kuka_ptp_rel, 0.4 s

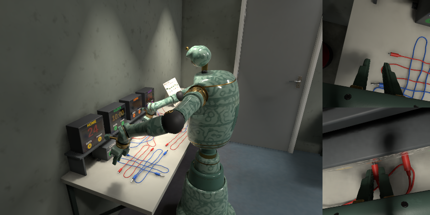R joints 62 19 -79 81 60 -86 91, 562 -79 49, 43 0 -90, 0 -100 0, 11. L joints 74 93 -92 108 90 -53 35, 412 509 138, 38 -1 -92, 0 -100 1, 25. Torso joints 351. Base. Camera -158 1192 753, 38 -86 -34, -92 -39 -2

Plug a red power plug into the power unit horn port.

R: PTP_REL {A1 1.46, A2 -0.85, A3 -1.19, A4 -2.84, A5 0.76, A6 2.15, A7 -1.50}
R: GRIP(0.0)
L: PTP_REL {A1 0.01, A2 -0.14, A3 0.01, A4 -0.15, A5 0.07, A6 -0.07, A7 -0.02}
